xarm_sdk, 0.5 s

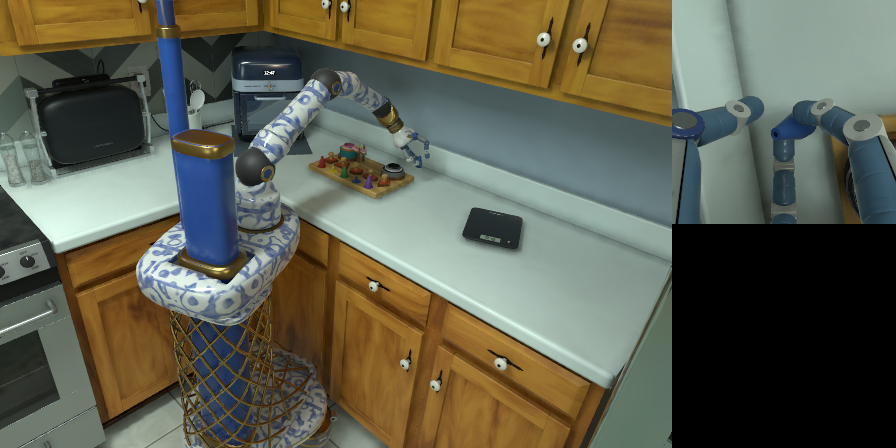R 670 -334 99, 23 -61 -76, -25 72 -65, 25, tips 0 -26 146, 15 8 147, -16 9 147. Base. Camera -1049 -700 795, 81 32 -50, 40 -92 4
arm.set_servo_cartesian([670.1, -333.7, 99.1, -139.4, 0.7, -159.9])
arm.set_gripper_position(148)
arm.move_thumb(0.0, -26.3, 146.3)
arm.move_index(14.6, 7.9, 147.0)
arm.move_middle(-15.8, 9.0, 147.5)
base.move(0.0, 0.0, 0.0)

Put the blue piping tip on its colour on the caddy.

arm.set_servo_cartesian([590.7, -235.8, 114.2, -139.7, 0.6, -171.5])
arm.set_gripper_position(58)
arm.move_thumb(0.0, -25.8, 146.4)
arm.move_index(8.2, 7.5, 144.6)
arm.move_middle(-9.5, 8.8, 145.1)
base.move(-0.1, -0.1, 0.0)
